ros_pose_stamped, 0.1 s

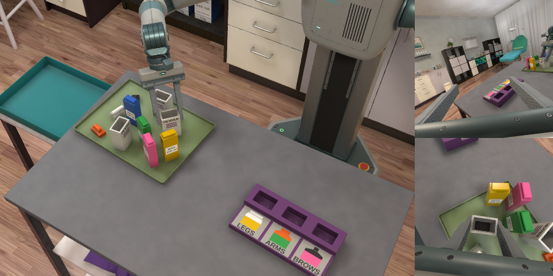R 560 -343 85, 29 33 -90, 75 -66 0, 58. L 488 421 249, 75 -65 -7, -66 -74 -12, 128. Base. Camera 1344 289 1243, -53 -33 -78, -53 85 -1
right_pose: {position: {x: 0.5602, y: -0.3425, z: 0.0854}, orientation: {x: -0.888, y: -0.402, z: -0.203, w: 0.091}}
right_gripper: {position: 0.0583}
left_pose: {position: {x: 0.4880, y: 0.4210, z: 0.2488}, orientation: {x: 0.668, y: -0.298, z: 0.652, w: 0.199}}
left_gripper: {position: 0.1280}
base: {forward: 0.0000, left: 0.0000, turn_left: 0.000}

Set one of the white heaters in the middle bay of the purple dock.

right_pose: {position: {x: 0.5602, y: -0.3427, z: 0.0964}, orientation: {x: -0.888, y: -0.403, z: -0.202, w: 0.092}}
right_gripper: {position: 0.0522}
left_pose: {position: {x: 0.4880, y: 0.4210, z: 0.2486}, orientation: {x: 0.668, y: -0.298, z: 0.652, w: 0.199}}
base: {forward: 0.0000, left: -0.0001, turn_left: 0.000}
